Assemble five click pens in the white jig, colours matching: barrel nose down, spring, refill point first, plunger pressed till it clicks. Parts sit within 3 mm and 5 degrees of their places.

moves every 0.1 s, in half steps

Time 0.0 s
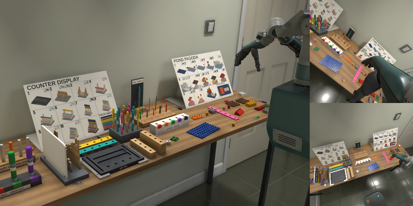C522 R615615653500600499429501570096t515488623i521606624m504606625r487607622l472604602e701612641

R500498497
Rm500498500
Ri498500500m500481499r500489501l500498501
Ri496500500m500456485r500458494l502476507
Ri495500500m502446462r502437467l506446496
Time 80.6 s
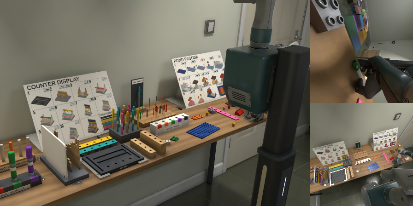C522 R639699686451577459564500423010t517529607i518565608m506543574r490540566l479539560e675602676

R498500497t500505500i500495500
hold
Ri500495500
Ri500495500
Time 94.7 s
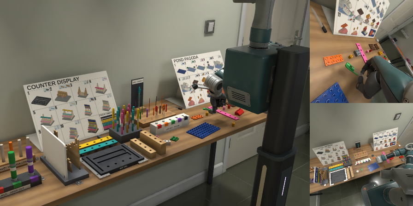C522 R590686679511599496530500596000t519535606i519555608m507545562r490543556l478542551e639597688

R540526516505480504500e571520489
R526528509503490500500e540524491
R508528501500496500500e515524494
R499528498e505522497
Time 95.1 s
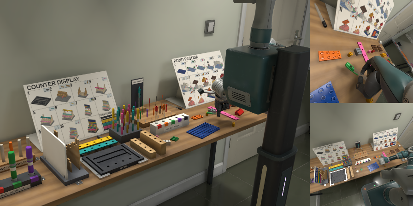C522 R595692681510599498522500597000t519535606i519555608m507545562r490543556l478542551e648601686

R500530497e496518498
R500528497
R500524497
R500514497
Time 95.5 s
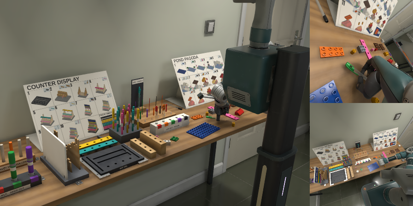C522 R595698681510599498523500597000t519535606i519555608m507545562r490543556l478542551e647605686

hold
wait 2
R499500498
R499504498e506508498
R499506498e507516495
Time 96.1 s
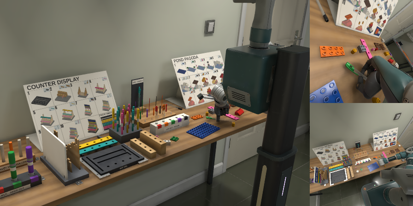C522 R595699681510599498523500597000t519535606i519555608m507545562r490543556l478542551e647606686

R500508497e508518494
R500508497
R500508497
R499508498
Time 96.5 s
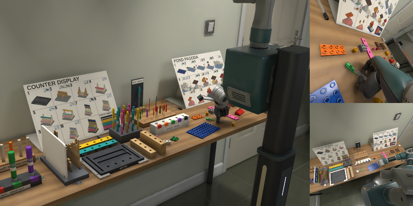C522 R595700681510599498523500597000t519535606i519555607m507545562r490543556l478542551e648609685

R500498497
hold
hold
hold
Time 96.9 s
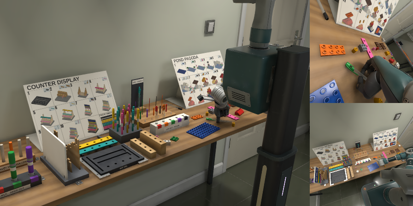C522 R595700681510599498523500597000t519535606i519555607m507545562r490543556l478542551e648609685

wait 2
Rt501507497i501494497
Rt500502499i500498499
Rt500499500i500501500
Rt500499500
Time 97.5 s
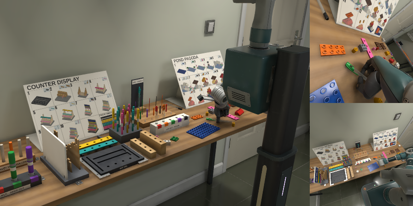C522 R595700681510599498523500597002t519534606i519556608m507545562r490543556l478542551e648608685

Rt500498500i500501500
Rt500497500i500502499
Rt500495500i499506499m500500501r500500501l500500501
Rt499495501i499508500m500499505r500499502l500499504
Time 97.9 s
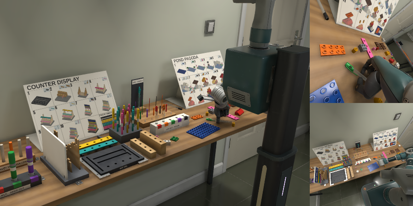C522 R595700681510599498523500597007t519531606i518559607m507545563r490543556l478542551e648608685

Rt499498500m500498507r500498506l500499503
Rm500498508r500499504l501498505
R499498498m500500506l500500503
R499484498m500500504r500500502l500500502
